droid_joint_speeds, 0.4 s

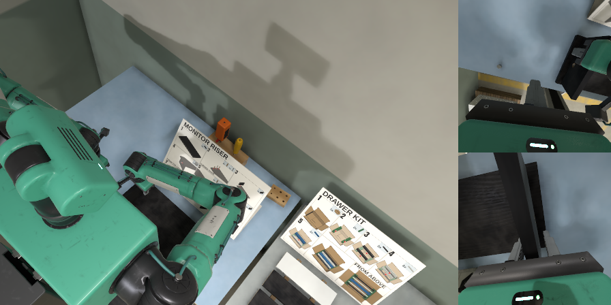R joints 57 -6 -110 86 56 -75 -76, 344 159 48, 1 0 -100, 2 100 0, 38. L joints 39 72 -89 142 41 -74 81, 258 288 153, 0 0 -100, 8 -100 0, 0. Torso joints 848. Base. Camera 14 -324 1378, 45 22 -86, 63 -77 14

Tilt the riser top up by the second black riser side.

[0.00, 0.00, 0.00, 0.25, -0.04, -0.12, 0.20, 0.99, -0.36, 0.38, 0.07, -0.29, -0.11, 0.61, 1.19, 0.73, 0.000, 0.000, 0.000, 0.000]
